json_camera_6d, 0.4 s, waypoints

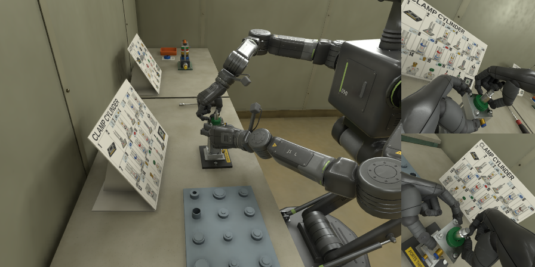R 30 -49 962, -2 85 52, -91 20 -36, 0, tips 16 36 105, 19 58 107, 7 44 68, -10 41 60, -22 40 55. L 58 -22 925, -10 -21 97, 100 -3 9, 52, tips 15 -14 124, 24 -80 125, 7 -80 125, -10 -43 56, -22 -42 51. Base. Camera 614, 2 -85 -53
{"right": {"position": [0.030, -0.049, 0.962], "rotation": [0.410, 0.484, -0.773, -0.912, 0.203, -0.357], "gripper": 0.000, "thumb": [0.016, 0.036, 0.105], "index": [0.019, 0.058, 0.107], "middle": [0.007, 0.044, 0.068], "ring": [-0.010, 0.041, 0.060], "little": [-0.022, 0.040, 0.055]}, "left": {"position": [0.058, -0.022, 0.925], "rotation": [-0.015, -0.977, -0.214, 0.995, -0.035, 0.092], "gripper": 0.052, "thumb": [0.015, -0.014, 0.124], "index": [0.024, -0.080, 0.125], "middle": [0.007, -0.080, 0.125], "ring": [-0.010, -0.043, 0.056], "little": [-0.022, -0.042, 0.051]}, "base": [0.000, 0.000, 0.000]}

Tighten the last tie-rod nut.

{"right": {"position": [0.030, -0.047, 0.962], "rotation": [0.701, 0.391, -0.597, -0.713, 0.361, -0.601], "gripper": 0.002, "thumb": [0.017, 0.035, 0.105], "index": [0.019, 0.059, 0.107], "middle": [0.007, 0.044, 0.069], "ring": [-0.011, 0.042, 0.061], "little": [-0.022, 0.039, 0.056]}, "left": {"position": [0.057, -0.022, 0.925], "rotation": [-0.014, -0.977, -0.214, 0.995, -0.035, 0.093], "gripper": 0.037, "thumb": [0.018, -0.051, 0.114], "index": [0.022, -0.061, 0.122], "middle": [0.006, -0.062, 0.121], "ring": [-0.010, -0.043, 0.056], "little": [-0.021, -0.041, 0.051]}, "base": [0.000, 0.000, 0.000]}
